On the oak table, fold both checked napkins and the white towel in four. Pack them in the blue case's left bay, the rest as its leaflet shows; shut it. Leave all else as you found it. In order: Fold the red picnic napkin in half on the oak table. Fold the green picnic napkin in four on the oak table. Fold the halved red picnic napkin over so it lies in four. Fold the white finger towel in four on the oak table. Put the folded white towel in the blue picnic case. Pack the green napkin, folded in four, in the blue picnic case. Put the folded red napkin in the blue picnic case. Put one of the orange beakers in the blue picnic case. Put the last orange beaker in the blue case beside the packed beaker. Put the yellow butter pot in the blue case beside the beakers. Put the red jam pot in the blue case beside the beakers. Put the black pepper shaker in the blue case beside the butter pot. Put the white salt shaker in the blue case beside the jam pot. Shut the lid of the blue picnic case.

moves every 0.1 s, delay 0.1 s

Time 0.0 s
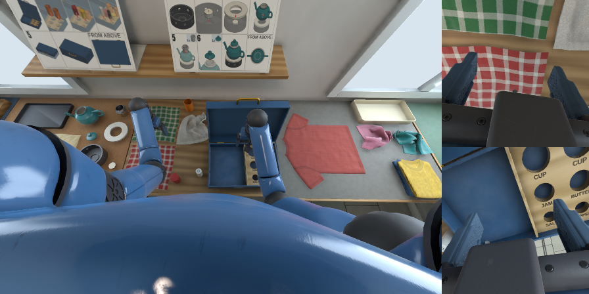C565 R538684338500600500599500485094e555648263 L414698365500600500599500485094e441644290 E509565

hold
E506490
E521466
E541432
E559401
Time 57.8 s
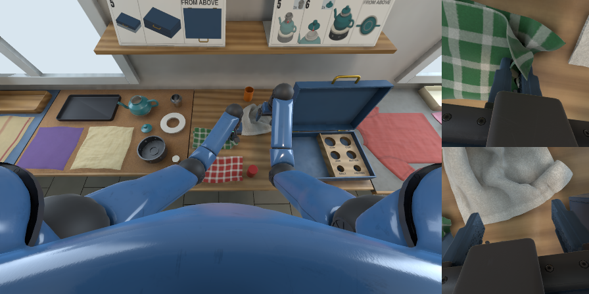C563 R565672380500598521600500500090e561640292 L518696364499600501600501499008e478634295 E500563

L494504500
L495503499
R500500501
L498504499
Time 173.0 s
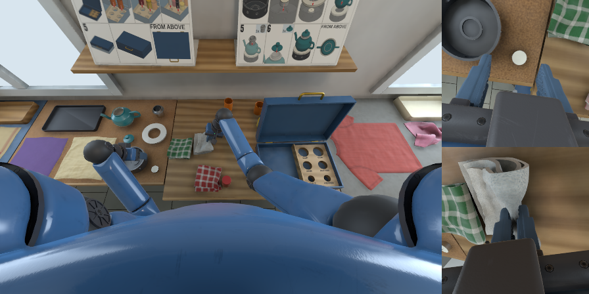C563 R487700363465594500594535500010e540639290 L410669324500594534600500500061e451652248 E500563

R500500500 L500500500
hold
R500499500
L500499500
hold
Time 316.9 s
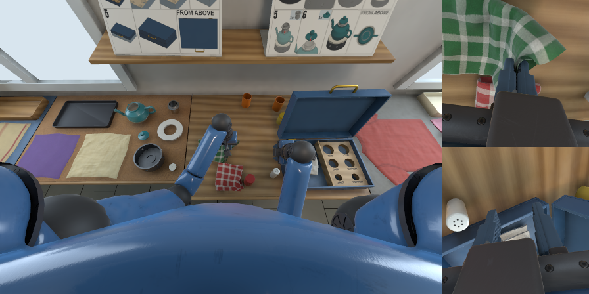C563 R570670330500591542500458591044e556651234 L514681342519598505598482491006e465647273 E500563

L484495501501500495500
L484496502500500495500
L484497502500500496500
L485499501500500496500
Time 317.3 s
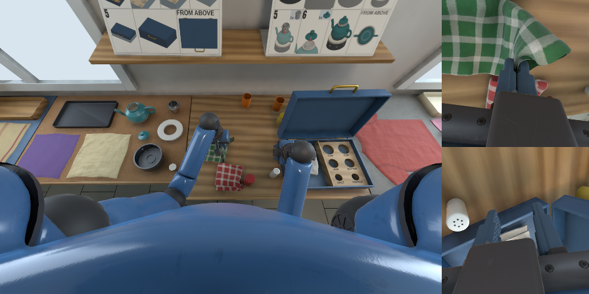C563 R570670330500591542500458591044e556651235 L506680343526596506596475490006e461649270 E500563

L485500501500500495500
L484501501500500495500
L485502501500500495500
L485503502499501494500
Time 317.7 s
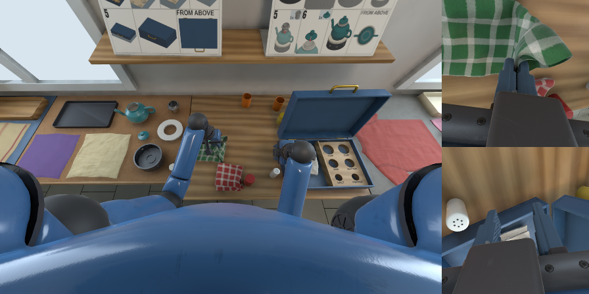C563 R570670330500591542500458591044e556651235 L499680344534594506594466490006e457650268 E500563

L485504502499501495500
L488505501500500496500
L492504500500500497500
L496502500
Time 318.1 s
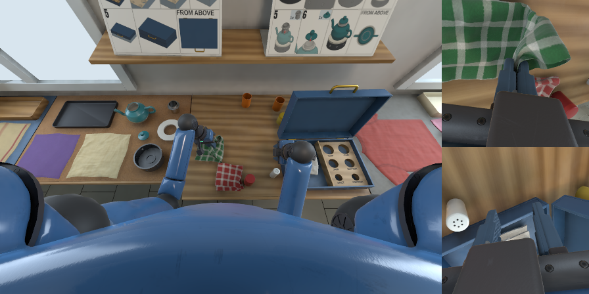C563 R570670330500591542500458591044e556651234 L494682344540592505591461490006e455650266 E500563

L498500500
hold
hold
hold
L498501500499500499500
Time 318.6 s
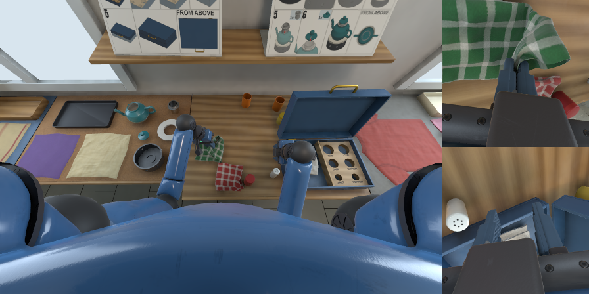C563 R570670330500591542500458591044e556651234 L494682344540592505591461490006e455650266 E500563

L494502500499499497500
L490504501499499495500
L488506501498500494500
L489506501498500494500
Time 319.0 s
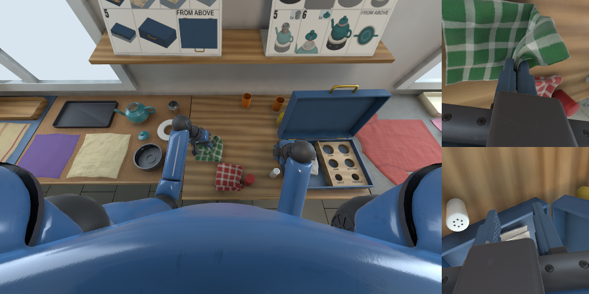C563 R570670330500591542500458591044e556651235 L490684345547588503588454491006e453650266 E500563

L490507501498499494500
L490508501498499495500
L491508501499500495500
L492509501500500495500
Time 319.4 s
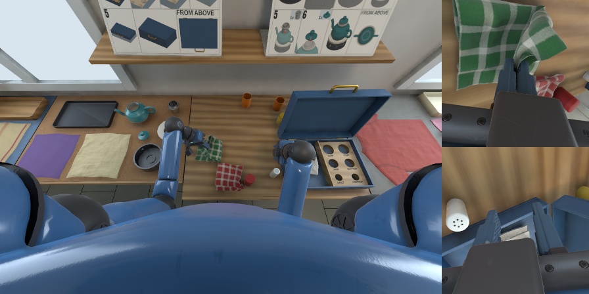C563 R570670330500591542500458591044e556651234 L486687345553585501585447493006e452650266 E500563

L492510501499500495500
L492511501499500495500
L493511501500500495500
L495510500500501496500
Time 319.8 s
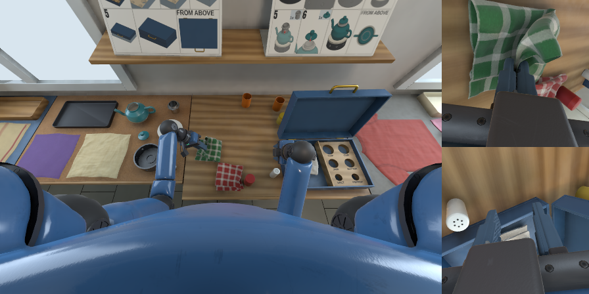C563 R570670330500591542500458591044e556651234 L483692345560580500580441493006e450650265 E500563

L497507500500500497500
L499503500
hold
hold
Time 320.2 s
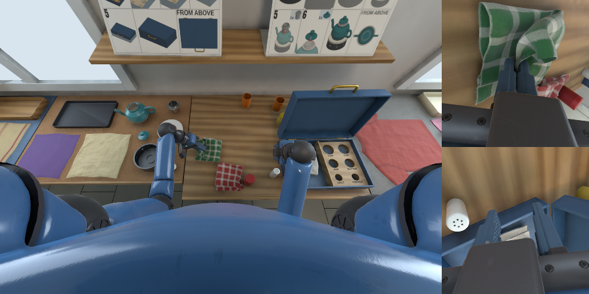C563 R570670330500591542500458591044e556651234 L482694345562579500578438493006e450650265 E500563

L498500501499501500508
L495500501499501500526
L492497501
L489492500502500501521
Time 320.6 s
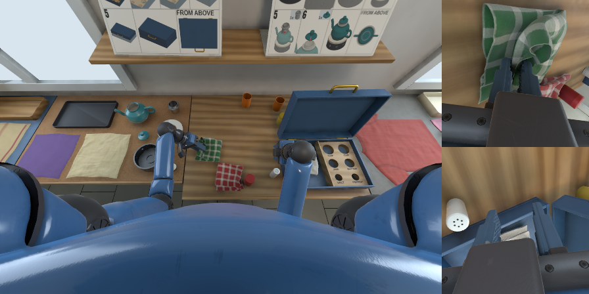C563 R570670330500591542500458591044e556651234 L480694346562579499578438493028e449650266 E500563

L486485500
L485480500502499500504
L486479500502499500500
L489481500503500500500
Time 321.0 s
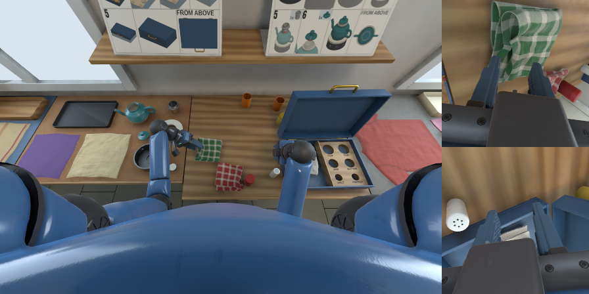C563 R570670330500591542500458591044e556651235 L474686346561579503579439492039e448650266 E500563

L494487500505503502500
L498493500507507505504
L501496500509509506500
L502497500509510507500
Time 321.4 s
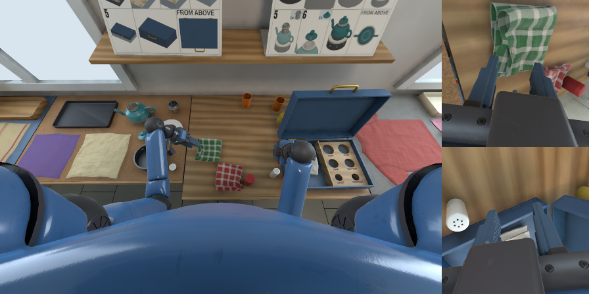C563 R570670330500591542500458591044e556651234 L472682346557582506581445479043e449650265 E500563

L502498500510511508500
L502498501510511508504
L503498501510511507500
L503498501510511507500
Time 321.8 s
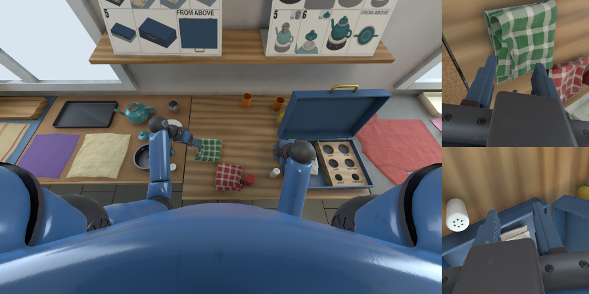C563 R570670330500591542500458591044e556651234 L473681346548587510581460458047e450651263 E500563

L503498501510511508500
L503499501510510508504
L504499500510510507500
L504498500510511507500
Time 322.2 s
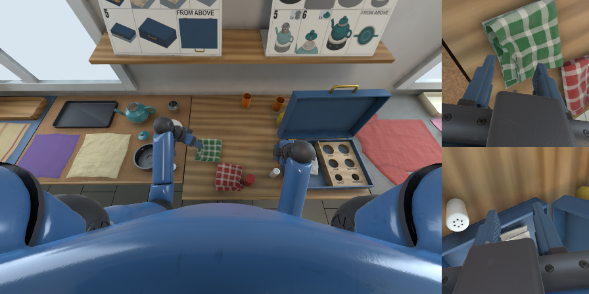C563 R570670330500591542500458591044e556651234 L475681346540590516577477440051e451651261 E500563

L503499501510511508500
L503499501510511508503
L504499500507512507500
L504498500503513508500
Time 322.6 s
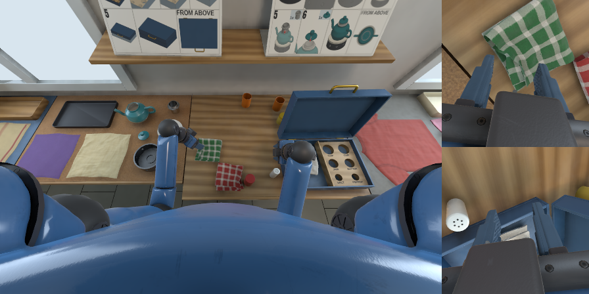C563 R570670330500591542500458591044e556651235 L476680347533592522567494426054e452652258 E500563

L503499501501514509500
L503499501501514509504
L503499500501514508500
L504498500502514508500
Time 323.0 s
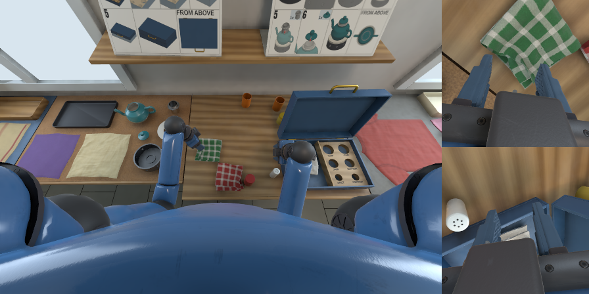C563 R570670330500591542500458591044e556651234 L478680347525595518549504413058e453651262 E500563

L504499500502514509500
L504499500501514509503
L504499500501514509500
L504499501502514509500
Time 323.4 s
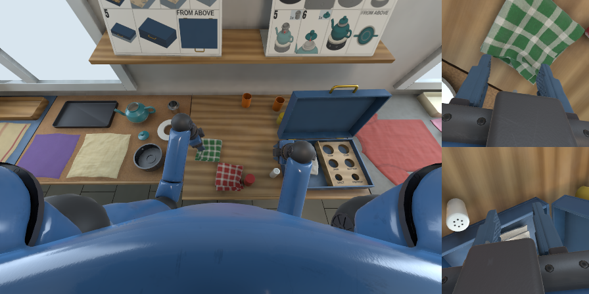C563 R570670330500591542500458591044e556651235 L479679347515598516528511405061e455650265 E500563

L504499500502514508500
L504499500501513508504
L504499500501514509500
L504499500502513509500
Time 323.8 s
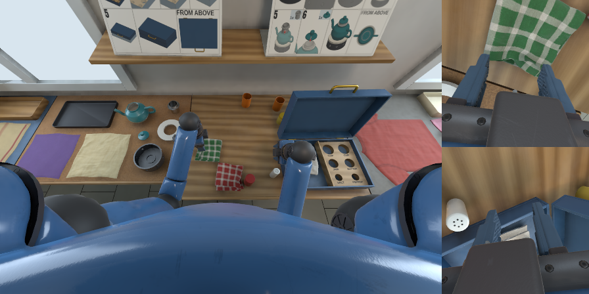C563 R570670330500591542500458591044e556651235 L481679347506599516506515401065e457650267 E500563

L503500500501511507500
L502500500501508505500
hold
L501500499500501500500
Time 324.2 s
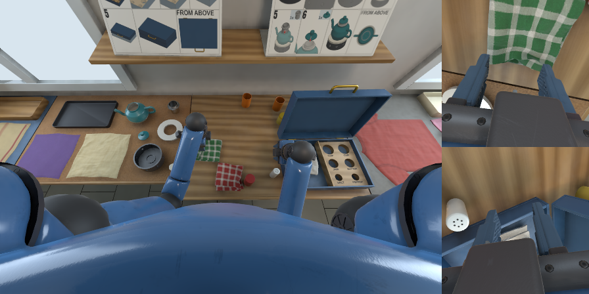C563 R569670330500591542500458591044e556651234 L482679347500599517493517402065e458650267 E500563

hold
hold
L501502500499500500500
L503506499497500500500
L505510498496500500500
